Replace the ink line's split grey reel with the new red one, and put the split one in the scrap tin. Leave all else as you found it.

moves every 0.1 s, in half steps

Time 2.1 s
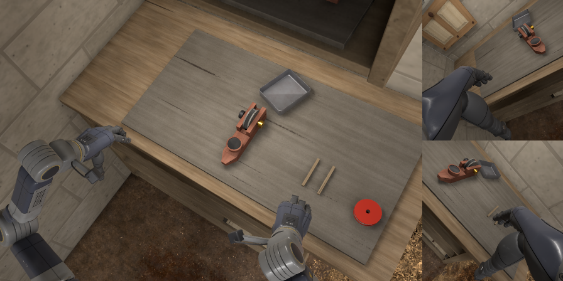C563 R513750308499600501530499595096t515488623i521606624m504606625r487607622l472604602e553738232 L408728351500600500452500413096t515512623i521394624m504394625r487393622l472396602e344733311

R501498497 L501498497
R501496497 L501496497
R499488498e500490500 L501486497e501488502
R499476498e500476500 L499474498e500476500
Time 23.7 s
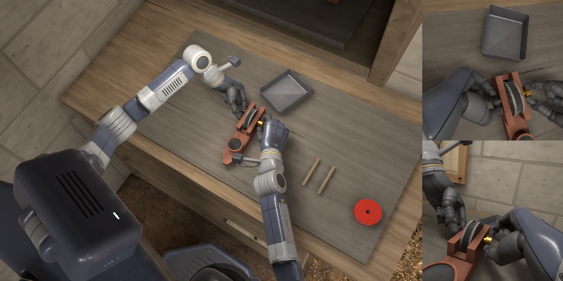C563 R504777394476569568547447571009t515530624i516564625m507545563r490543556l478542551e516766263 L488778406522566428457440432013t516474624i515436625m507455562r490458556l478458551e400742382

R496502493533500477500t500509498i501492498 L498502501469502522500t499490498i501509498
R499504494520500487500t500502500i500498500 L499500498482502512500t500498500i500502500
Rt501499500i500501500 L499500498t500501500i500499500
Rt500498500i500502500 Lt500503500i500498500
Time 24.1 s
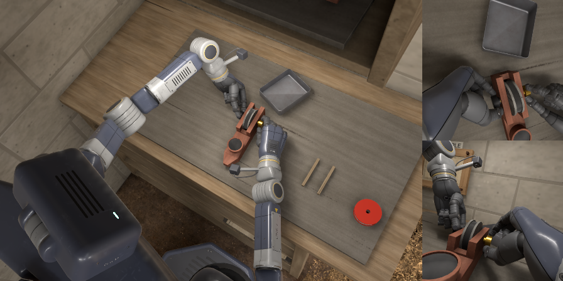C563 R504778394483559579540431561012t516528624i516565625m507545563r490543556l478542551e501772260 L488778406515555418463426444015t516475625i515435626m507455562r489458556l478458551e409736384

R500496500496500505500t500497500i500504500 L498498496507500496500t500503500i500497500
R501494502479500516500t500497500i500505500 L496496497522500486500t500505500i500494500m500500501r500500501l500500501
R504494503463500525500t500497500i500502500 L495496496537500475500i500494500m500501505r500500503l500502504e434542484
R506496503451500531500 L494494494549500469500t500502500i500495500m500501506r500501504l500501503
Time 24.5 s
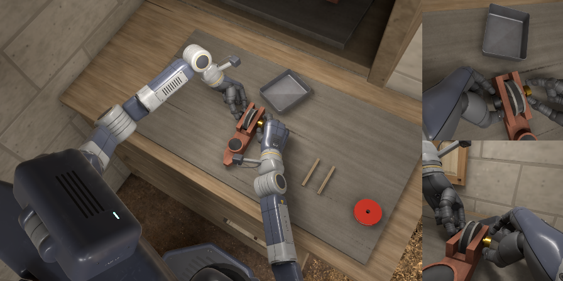C563 R504778394474570566548451572017t515525624i516569625m507545563r490543556l478542551e516766263 L488778406523568431454445430022t515480625i515428626m507456565r490458558l478459553e400741382

R505498504446500534500t500497500i500501500m500499505r500499502l500500502 L492494490554500466500m499500506r500502507l500501504
R505498504444498535500i500502500m500499506r500498506l501498505 L492494490555500463500m499500506
R507498505442500536500m500500506r500498504l501497505 L494494489555500463500m500500505r500499503l501502504
R506498506441500537500i500502500m500500506r500497504l501498505e538414577 L494496489558500461500m500501504r500500502e451570406
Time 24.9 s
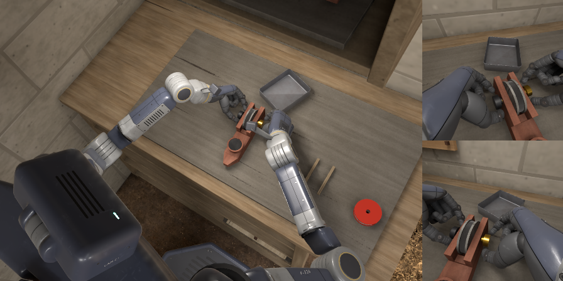C563 R506778394453582532556499583020t515522624i516571625m507544569r490541561l479540556e540743278 L487778406544582464446492416023t515480625i515426626m506456573r490459564l478461557e386756368

R504498507438500541500m500500505r500498503l500500503e509436582 L495498487561500457500m500500502r500500502l501501503e461570382
R502500508437500544500t500505500i500497500m499500504r500500505l500500503 L494500485561502457500t500494500i500506500e476564369
R502500508439500543500 L495502487562502459500e485548378
R498500505446498539500m500500501 L499500489555500463500t500494500i500506500e480524418
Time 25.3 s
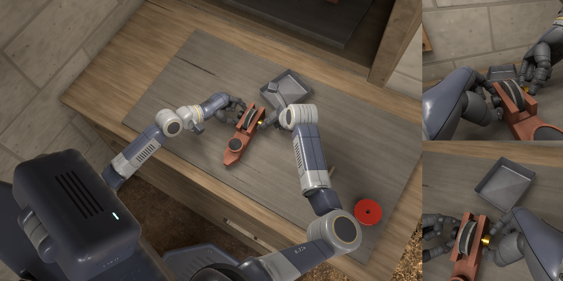C563 R505778395428570496547553571015t515526624i516569625m506544574r490540566l479539559e539730297 L488778405569573500451547427016t515475625i515431626m506457574r490459566l479461559e379770341

R497500504463498527500t500504500i500497500 L499500494538498474500t500495500i500506500
R500502500475500516500i499497500 L498500496525498484500t500500499i500506500
R502504499479502512500t499503500i499497500 L500500496522500486500i501506500
R500502500482500510500t500503500i500501500 L496504497517500489500t500494499i500504499
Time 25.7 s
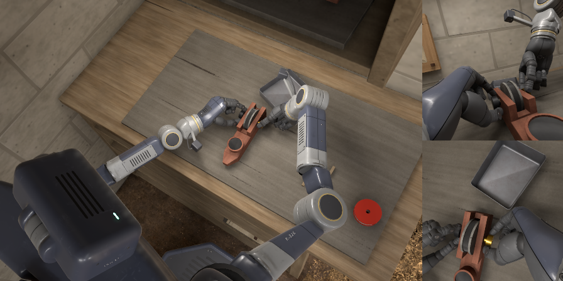C563 R505778395420557483538572558011t515529624i515567625m507544574r490540566l479539559e532726308 L488777404578561515459567438014t515476624i515436626m506456574r490459566l479461559e370766343

Rt500501500i500499500 Lt501487498i501507498m500500498r500500499l500500499
R499500498500500500500t501506499i501494499m500500499r500500499l500500499 L497502499t501483496i502513495m500500497r500500497l501500497
Rt501511497i501488497m500500497r500500497l500500497 L499500498498500501500i502516495m500500497
R502500495505502497500t501513496i502486496l501500497 L504496498495500503500m500500497r500500497l501499497
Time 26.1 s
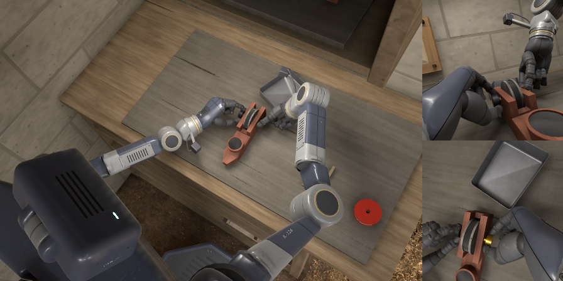C563 R505778395419556482537573558009t516531624i515566625m507544572r490540564l478539557e530725310 L487778405578561515459567438011t516472624i515435626m506456571r490459563l479461557e365761351

R500498496513502491500m500500497r500500497 L504492500488500507500m500500497r500500497l501499498e559556417
R500496496520500487500t501513496i502486496m500500497r500500497l501501498 L503494501482502512500m500500497l500500498
R499496494527500483500m500500497l500500498 L500498500474500519500m500500497r500500497l500500498
R498496492537500475500m500500497r499500497l500500498 L501500502463500525500
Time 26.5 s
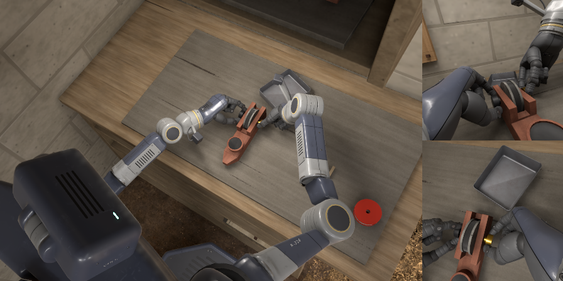C563 R505778395425565490544560567008t516531624i515566625m507544569r491540561l479540555e536728303 L488777405573569506454555430012t515473624i515436626m506456568r490459560l479460554e379771336

R498494492545500470500m500500497r499500497l500500498e533524432 L500500504453500530500t502484496m500500497r500499497l500499498
R495494491550500466500 L501500506449500535500
R494496489553500464500m500500497r500501497l500501498 L502500508448498538500t501486496m500500497r500499498l500499498
R494498489556500465500 L502500508446498539500
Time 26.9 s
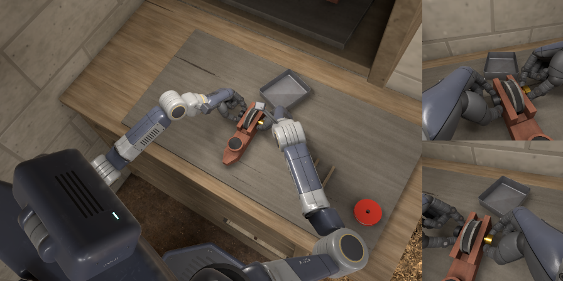C563 R505778394446581522554513583008t516532624i515566625m507544565r490541558l478541552e541735287 L488778405551582473446507416011t516472624i515435626m506456564r490458557l478459552e383765355

R494498489556500465500 L502502508443500538500
R494498489556500465500m500501498r500501499l500501499 L502504508445500537500t500486497m500499499r500499499l500499499
R495500491556502465500 L503506505445500537500
R495500491555502463500 L503506505445502537500
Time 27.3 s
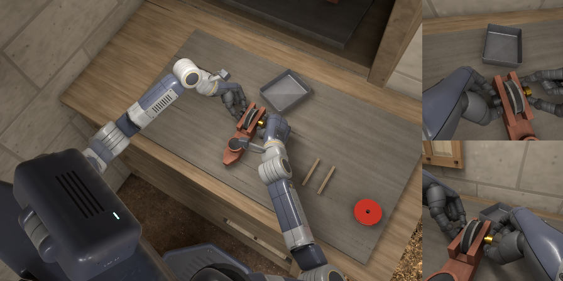C563 R504778394467576556552464578009t515531624i515566625m507545563r490542556l478542551e532754271 L488778406529574440451458424013t516473625i515436626m506455563r490458556l478458551e393751374

R495500491553502464500r500502499 L503506505447502536500
R498500492546500468500 L502506504455500530500
R498502492535500476500t501510498i501491498r500501500 L500504500465500524500t501489497i502510497
R497502495520500487500t500503499i500498499r500499500 L497500499480500513500t500497499i500503499
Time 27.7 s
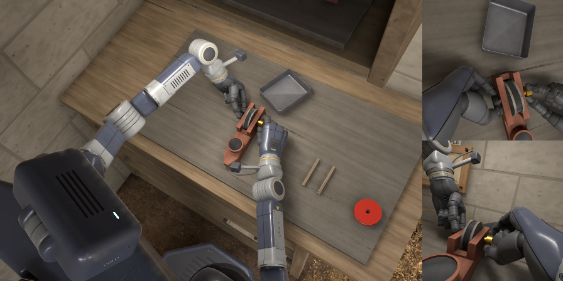C563 R504778394482561577541433562010t515530624i515565625m507545563r490543556l478542551e505770260 L489778406516556419463427443013t515474625i515436625m506455563r490458556l478458551e408738383

R498500496508500493500t500499500i500501500 Lt500501500i500499500
Rt500498500i500503500r500499500 L499498498t500502500i500498500
Rt500498500i500504500 Lt500503500i500497500
Rt500496500i500505500m500500501r500500501 Lt500504500i500495500m500500501
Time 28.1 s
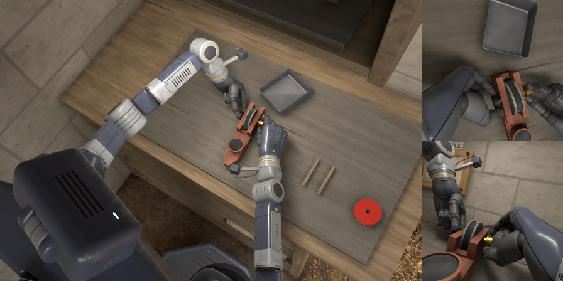C563 R504778394483560578540431561015t515527624i515569625m507545563r490542556l478542551e501772260 L488778406515555418463426443017t515477625i515433626m506455563r490458556l478458551e409737383

Rt500494500i500503500m500499505r500498503l500499501 Lt500505500i500493500m500501505r500501504l500501501
Ri500502500m500498507r500499506l501498505 Lt500503500m500502507l501502505
Rm500498507r500499504l500499504 Lm500502508r500503504l501503505
R499498498496500505500m499500506r500500503l501498504 L499498498505500497500m500500506r500501505l501501506
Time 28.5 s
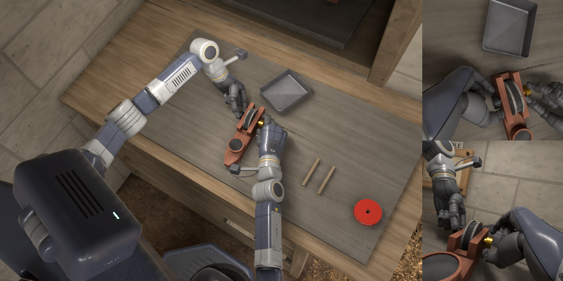C563 R504778394482560578540432561020t515522624i515571625m507543570r490541561l478540555e501772260 L488778406516556418463427443023t515480625i515427626m506457571r490460561l479461555e409737383

R503494501481500515500r500500502l500499504 L496496497521500488500m500499504e463520495
R505494502467498523500m500500502l501499504 L493496495536498478500r500499503
R505498502455496527500m500500502r500500502l500500502e657406548 L492494493544498471500r500500502l500500502
R504500503450496530500r500500502l500500501 L492494490547498470500m500500501r500500502
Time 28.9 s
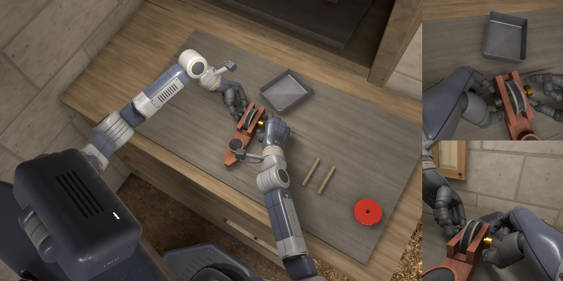C563 R504778394471572563548454575021t515522624i515572625m506543573r490541563l479539559e525760266 L488778406525570433454448428024t515480625i515426626m507456573r490459565l479461558e397745379

R505498504450498530500m500501501r500500502 L492494490547498470500
R506498506450498530500r500500502e585368576 L494494489547498470500
R506498506450498530500e553390571 L494496489547498470500
R507496508448498531500e513438566 L494498489552498467500
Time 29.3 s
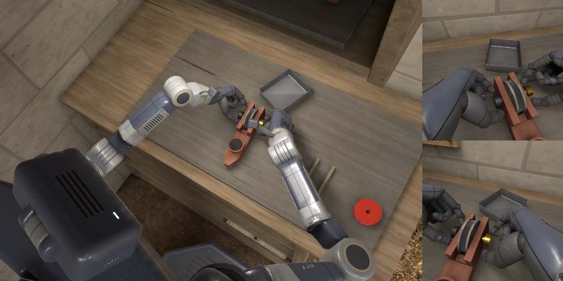C563 R506779394451582529553502585021t515522624i515572625m506544574r490540566l478539559e544735281 L487778406547582467448495415024t515480625i515426626m507456574r490460566l479461559e386759365

R505498509442496536500e489466572 L493500488558498464500
R500500509439496538500t501505500i500496500e477466583 L492500486560498465500t500494500i500506500
R498502508441498537500e467466589 L495502487559500465500e491542375
R498502505446500534500t500505500 L498500488554500466500t500494500i500506500e490522403
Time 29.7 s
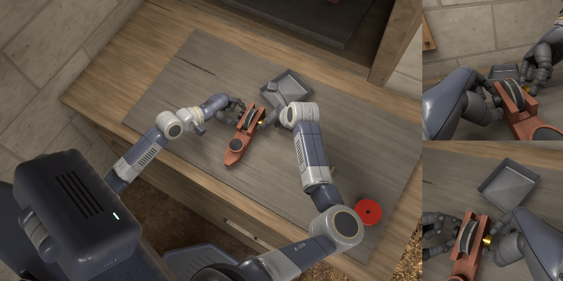C563 R505778395429570492543552574015t515526624i515569625m506544574r490540566l478539559e539727298 L487778404568573503454545424016t515475625i515431626m507456574r490460566l479461559e382771338

R499502503455500527500t500504500i500496500 L501500493545500470500t500495500i500506500
R501502502466500521500t500504500 L500498496536500478500t500495500i500506500
R501502502475500513500t500504500i500496500 L495504498525498487500t500499500i500506500
R499502498488500507500t500504500i500501500 L493508499t500497499i500502499
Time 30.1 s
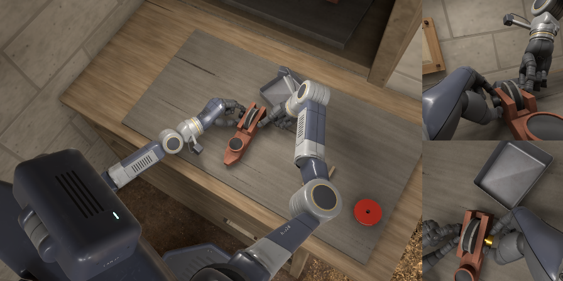C563 R505778396420555477534573559011t515529625i515567625m506544574r490540566l478539559e530722312 L487777404578560519463568437013t515474625i515435626m507456574r490460566l479461559e372769338

Rt500503499i500498499 L496504500t500492498i501507498m500500499r500500499
Rt501507498i501492498m500500498r500500498l501501499 Lt500487497i502513496m500500497r500500497l500500497
R503500496506500494500t501511496i502486496m500500497r500500497l501501497 L504496498495500503500t500484496i502518495l501500497
R500498496518500488500t501512496i502486496m500500497 L504494500484502509500m500500497r500500497
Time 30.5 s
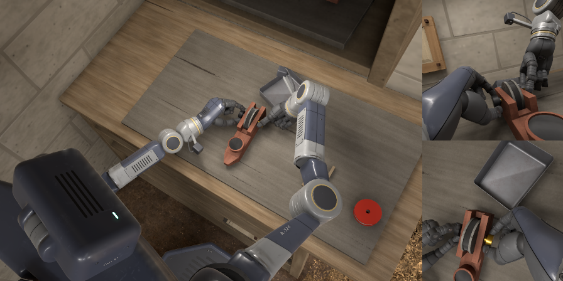C563 R505779395422558479536570561009t516531624i516565625m506544572r490540564l479540557e530723312 L487777405577562517462565435011t514473625i515436626m507456572r490460563l479461557e372769337

R500496496527502483500t500513496m500500497r500500497l501500497 L502496499475502516500i502516495m500500497r500500497l501499498e576528447
R501494493537502480500m500500497r500500497 L499500498464500522500t502484495m500500497l501500498
R498494492544500476500m500500497l500500498e542518431 L499502503455498527500m500500497r500500497l500500498
R495496491548500471500m500500497r499500497l500500498 L501500506451498531500m500500497r500500497l500500498
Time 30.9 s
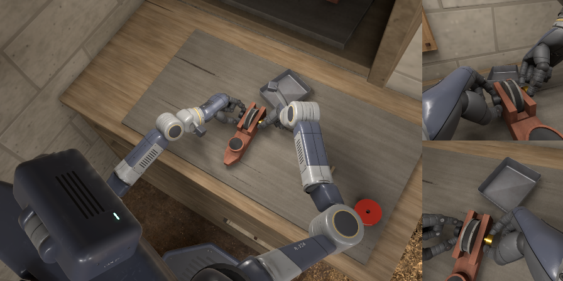C563 R505778395433574499546543578009t516531624i516565625m506544568r491540561l479540555e539727298 L487777404565576497453537420010t516471624i515434626m507456568r490460560l479460554e383772335

R495496491553500468500 L502500508446500534500t500487497m500500497l500500498
R494496489557500466500m500500497r500501497l500501498 L503502510443500534500t499487497m500500497r500499497l500499498
R494498489557500466500 L503502510442500536500
R494500489555500467500m500500497r500501498l500501498 L502504508442500536500m500499498l500499499
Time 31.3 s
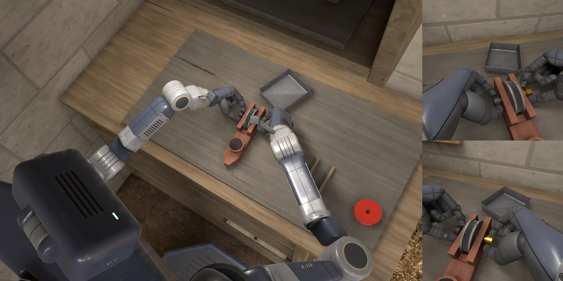C563 R505778395450582528551501586009t516531624i516565625m506544565r490541558l479541553e543735282 L488777405547582467449494414011t516472625i515435626m507456565r491459557l479459552e387762361

R494500489557500466500 L502506508442500536500m500499498r499499499l500499499
R494500489557500466500 L501508506444500535500
R497500490557500466500m500501499r500501499l500501499 L502508504444500535500
R498500492553500468500 L502508504448500531500t499484495i503516495r500499499
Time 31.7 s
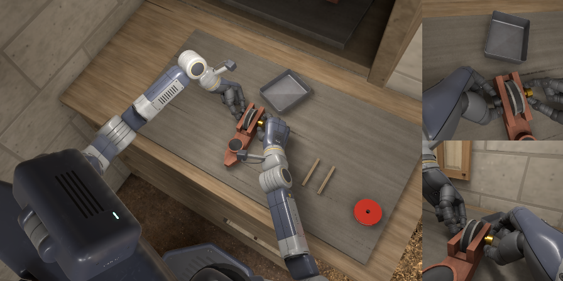C563 R504778394471570566543448574009t515531624i516565625m506544563r490542556l478542551e526759266 L488778406525567430459442429012t515473625i515437626m507455563r490458556l478458551e399747377

R499502494543502474500i501488497 L502506504457500526500i502515495
R499502494527502483500t501506499i500495499 L500502500473500517500t500492498i501507498
R499502494514500492500t501500500i500501500m500499500r500499500l500499501 L499500498488500507500t501500500i499500500r500501500
Rt501499500i501502500 L497500499496500502500t501502500i500498500
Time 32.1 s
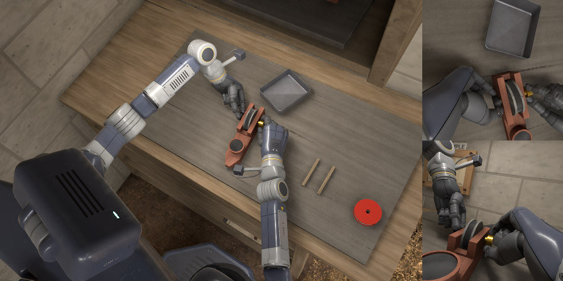C563 R504778394478560577537432563011t515529624i516566625m507544563r490541556l478541551e507770260 L488778406519556419466426441014t516475625i515436626m507455563r490458556l478458551e408740382

R499498498t500498500i500503500 Lt500503500i500497500
R501496502488500507500t500497500i500504500 L497498499512500493500t499503500i500496500
R502494504471500518500t500497500i500502500 L496496497532500483500t499507500i500492500m500501503r500501502l500501502e452532488
R504494503457500526500 L494494494546500475500t499505500m500501506r500501506l500501503
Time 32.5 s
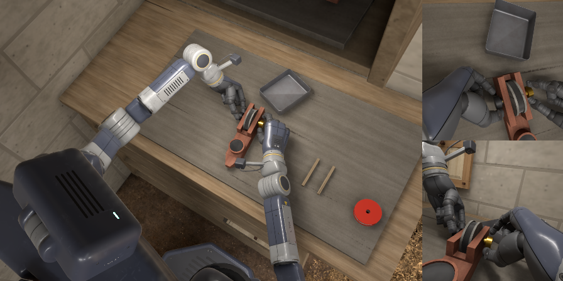C563 R504778394474566571541441569016t514526624i516569625m507544563r490541556l478541552e516766262 L488778406523563426462436434020t515479625i515431626m507455563r490459556l478459552e403743380

R504496503447500529500t501499499 L493492492552500469500t500502500i500496500r500501505l501503504
R505498504444500531500e627362578 L494494489554502466500m499500506l501501505
R503498505445500533500t500498500i499501500m500500505r500499504l501499503 L494494489552502467500t500499500m499500506r500500502
R506498506448500531500t500497500i499502500m500500506e554388573 L495496491550500470500r500500502l500500503
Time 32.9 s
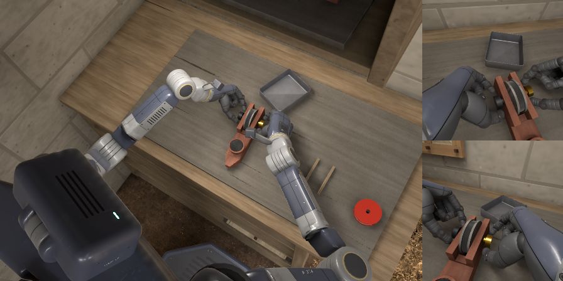C563 R505778394455581537551489586018t515524624i515570625m507544566r491540558l478540553e542739277 L487778406542581459450483415024t515481625i515427626m506456572r490460562l479461557e389757368

R508498507446500530500t500498501m500500506r500500507l501498504e512440567 L494498489553500468500r500500502
R507498508440500535500m500500506r500500505l500499505e489466575 L493500488560500465500r500500502l500500502
R499498507439498538500t500504500i500496500m500500506r499500505l500500505 L495500487560500465500t500494500i500506500r500500503
R497500506446498534500t500505500l500500503 L498500488555502467500t500493500
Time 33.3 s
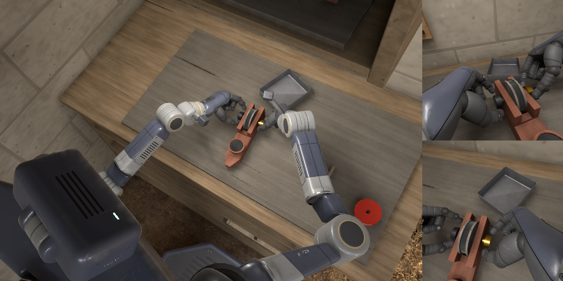C563 R506778395434575501546540579017t515524624i515569625m507543573r490540565l478539559e542728293 L487778405562578494452533419020t515478625i515429626m506456574r490460565l478461560e384770343

R498502505450500530500t500505500r500500502 L499502489549502469500i500506500e501522402
R499502503461500524500t500504500i500496500 L498502492539500476500t500499500i500506500e499510432
R500502500473500517500t500504500i500496500 L496500497529498482500t500500499i500506499e495502466
R502502499479500512500t500504500i500496500 L498500496522500486500i500507499
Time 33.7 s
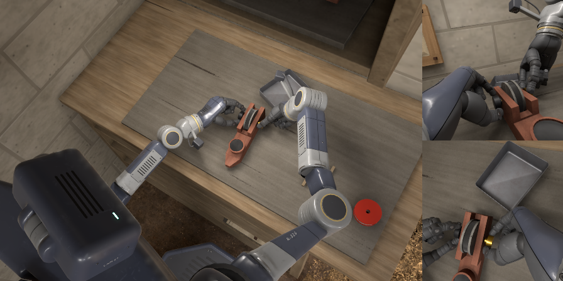C563 R505778395423561482537566565011t515528625i515566625m507544574r490540566l478539560e534724307 L487777404575565514460561432016t515477625i515436625m506456574r490460566l478461560e384773326

R501502502481500511500t500502500i500499500 L498502496521500488500i500506500e480498502
R500502500484500509500t501507498i501494498m500500498r500500498l501500499 L496504497517500493500t500497500i500501500
Rt501512496i501489496m500500497r500500497l501500497 Lt501491498i501504498m500500499r500500499l500500499e499500498
Rt502514495i502487496m500500497 L499500498500500500500t501486497i502510496m500500497r500500497l501500497
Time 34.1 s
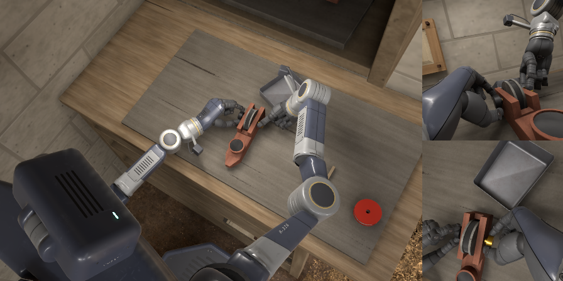C563 R505778396420555477533574559009t515530624i515564625m507544572r490540564l479539558e529722313 L487778404578560519463568437014t515476624i516437625m506456573r490460566l478461559e381773326

Rt501514496m500500497r500500497l501500497 Lt501484496i502513495
R500498496506502494500m500500497r500500497l501500497 L498496496495500503500m500500497r500500497e504500503
R498498496515502490500m500500497r500500497 L499496498486502508500i502513496m500500497r500500497l501500498
R499496494521500488500m500500497r500500497l500500498 L501496497481502511500m500500497r500500497l500500498
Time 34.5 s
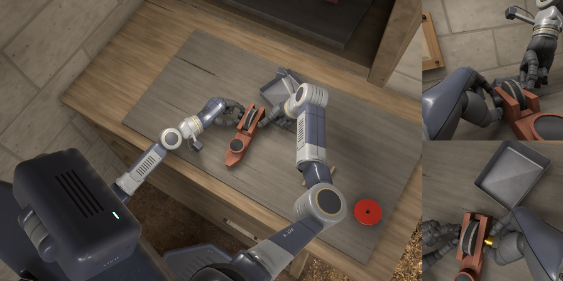C563 R505778396422559480537569562009t515530624i516564625m507544569r491540561l480539555e532723310 L487778405576563516461564434014t515476624i516438625m506456570r490460562l479461556e383773326

R499496494526500486500 L502498499475500516500m500500497r500500497l500500498
R499496494536500478500i502487496m500500497r500501497l500501498 L501498502462500523500m500500497r500500497l500500498e511496549
R498496492545500473500e540516432 L502496504454500528500
R495496491552500469500m500500497 L504496507448498531500m500500497r500499498l500499498
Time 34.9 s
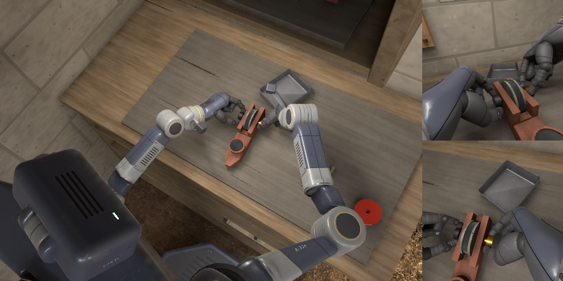C563 R505778395432574498545544578009t515530624i516564625m507544566r491540558l479540552e540726297 L487778404565576497452537420013t515475624i516438625m506456566r490460559l479461554e385772336

R494498489555500467500r499501499l500501499 L502498508445498533500
R496498489555500467500 L502498508443498534500m500500497r500499498l500499498
R494500489557500466500t501513496m500501498r499501499 L504498507443500534500
R494500489558500468500 L504500507445500533500
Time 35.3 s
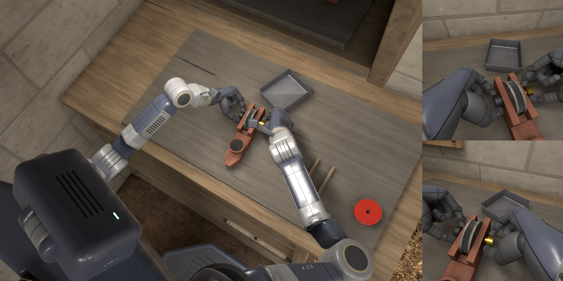C563 R505778395452582532550496586009t516530624i516564625m507544563r490541557l479541552e543736281 L488778405545581463450489414013t515475624i516438625m506456563r491459557l479459552e389762362

R494500489556500469500r500501499l500501499 L501500506445500533500m500499500r499498499l500499499
R495500491555502467500 L501502506445500533500
R495502491555502467500 L503502505447500532500
R495504491548500471500 L502500504454500528500
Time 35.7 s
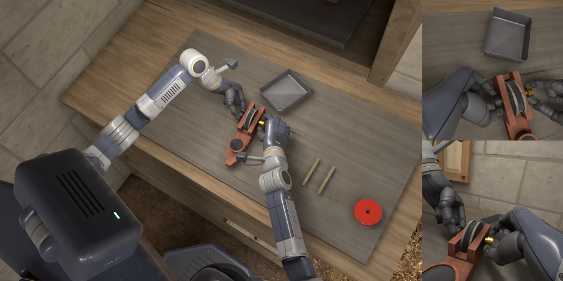C563 R504778394473568568543446572009t515530624i516564625m507545562r490542556l478542551e524761265 L488778406525565428460439431014t515475624i516437625m506455563r490458556l478458551e401748377

R496504493539500476500t501511497i501490497r500501500 L501500502462500523500t500489498i501511497
R497502495524500485500t500504499i500496499 L500500500478500514500t500496499i500504499
R498502496511500494500t500499500i500501500r500499500 L499500498491502505500t500501500i500499500
Rt500498500i501502500r500499500 Lt500502500i500499500
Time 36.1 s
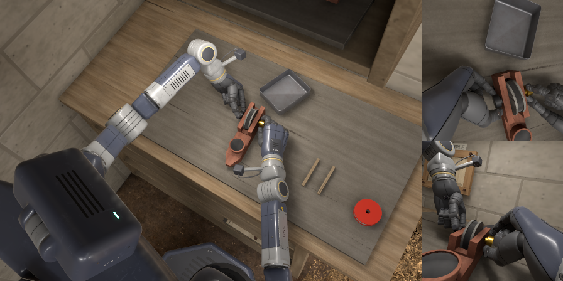C563 R504778394478559577537432563012t515528624i516565625m507545562r490542556l478542551e507770260 L488778406519555419466426442016t515476624i515435626m506455563r490458556l478458551e409740381

R498498496500500500500t500497500i500503500 Lt500504500i501498500
Rt500496500i500504500 Lt500505500i501497500
Rt500495500m500499505r500498502l500500503 Li500493499m500500503r500502503l500501501
Rt500496500i500503500m500499506r500499506l500499503 Lt500501500i499493499m500502507r500502506l501502505
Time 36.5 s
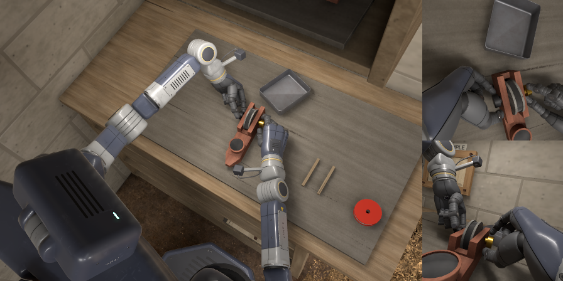C563 R504778394478560577537432563018t515524624i516569625m507544565r490540557l478542552e507770260 L488778406519556419465427441023t515480624i516430625m506455565r490459557l478459551e409740381

Ri499502500m499500507r500499505l501498506 Li499496500m500502508r500502506l500501504
Rm499500506l500499503 Lm500501507r500500503l500501503
Ri499501500m500500505r500500502 Lr500500502l501502503
R500498500491500505500t500499500m500499504r500500502l500500502 L496498497509500495500r500500502
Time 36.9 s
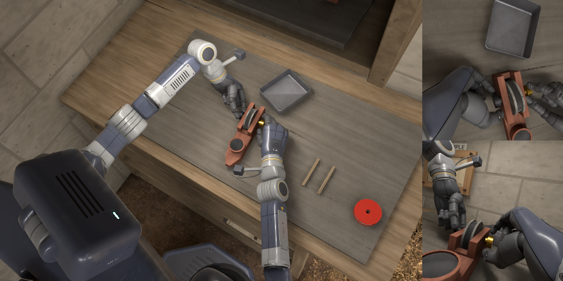C563 R504778394478560577537433564020t515523624i515571625m506544572r490540562l478540556e507770260 L488778406519556420465427441023t515480624i515427625m506457573r490460563l479461557e409740381

R504496503476500515500m500500502r500500502 L495496496526498486500m500500502r500500502l501501502e458530486
R506494503461500524500m500500501r500500502 L494496494542498477500r500500502l500500501
R505494504449498528500r500500502l500500501e637400557 L493494492550500470500r500500502l500500501
R505498504444498531500m500500501r500500502l500500501 L493494492553498468500r500500502l500499501
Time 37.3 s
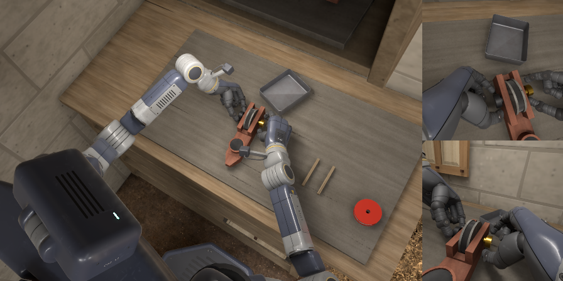C563 R505778394465576555547463581021t515522624i515572625m506543573r490540565l478540558e530756268 L487778406532575441455458421023t515480624i515427625m506457574r490460565l479462558e397750375

R503498505444498531500 L494494489553498468500
R507496505446500530500e563382577 L494494489553500468500l500499501
R509496509444500531500l501499501e519430572 L494496489555500467500
R506498511438498536500e490462576 L495500487560500465500
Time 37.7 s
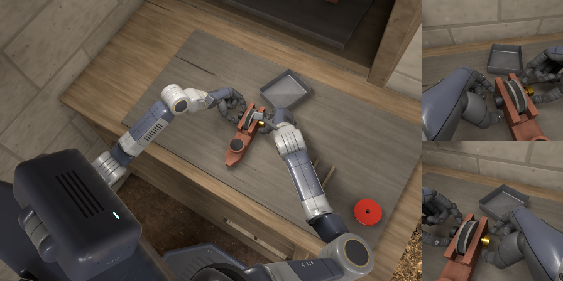C563 R506778395446582520550512586021t515522624i515572625m506543574r490540566l479539559e543734284 L487778405552582476451505413023t515480624i515427625m506457574r490460566l478461559e387764357

R499500507439498538500t500504500i500496500 L495500487563498465500t500496500i500505500
R498500505445498533500 L496500489556498469500
R500502504451500527500t500504500 L498502488548500471500t500496500i500505500e501522402
R499502503458500523500t500503500i500496500 L498504492541502475500t500497500i500505500e500510429
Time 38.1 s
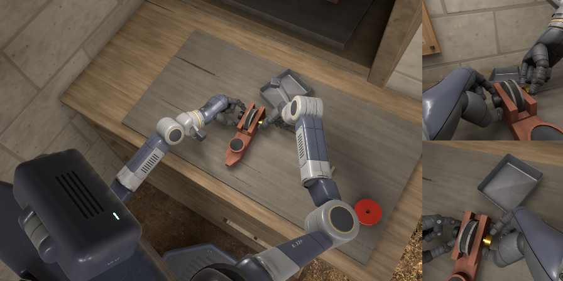C563 R506778395428568488540556572015t515526624i515568625m506543574r490540566l479539560e537727301 L487778404570571508458550424016t515476624i515432625m506457574r490460566l478461559e386773330

R499502503468500517500t500503500 L498502496532500483500t500497500i500505500e504504452
R501502502475500513500t500503500i500496500 L498502496525500487500t500497500i500505500
R502502499479502512500t500503500i500496500 L497502495523500487500t500501500i500506500e504502475
R499502498486500508500t500504500i500501500 L496502497517498493500t500497499i500504499
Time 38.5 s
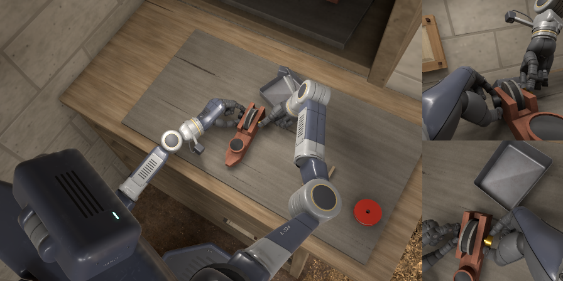C563 R505778396421556476534572560011t515528624i515565625m506543574r490540566l479539560e529723312 L487778404577561521464567435014t515476624i515436626m506457574r490460566l478461559e388774320

Rt500502499i500498499 Lt501491498i501508497m500500498r500500498l501500499
Rt500507498i501492498m500500498r500500498l500500498 Lt501485497i502512496m500500497r500500497l501500497e488498511
R501500497502502499500t501511497i502486497m500500497r500500497 Lt501484497i502513496m500500497
R501498497509502495500t501512497i502487497m500500497l501500497 L498498496493502504500m500500497r500500497l501500497
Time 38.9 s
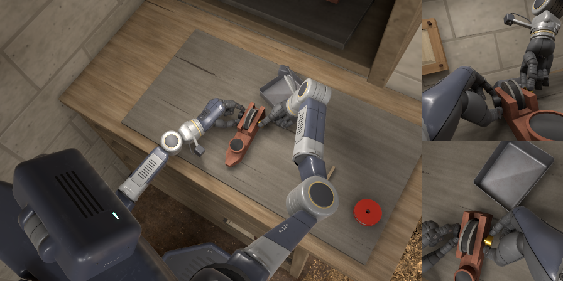C563 R505778396421556477534572560009t515529624i515564625m506543572r490540564l479539558e528722314 L487778404577561521464567435012t515474624i515437625m506457572r490460563l479461557e387774320

R500496496516500491500t501513496i502487496m500500497r500500497 L499498498484502509500t501485496m500500497r500500497
R500496496520500487500t501514496i502487496m500500497r500500497l501501497 L500498500479500512500m500500497l500500498
R499496494527500483500m500500497r500500497 L500498500472500515500i502514496m500500497r500500497l500500498
R496496493539500479500m500500497r500500497l500500498e542518436 L501498502461500521500
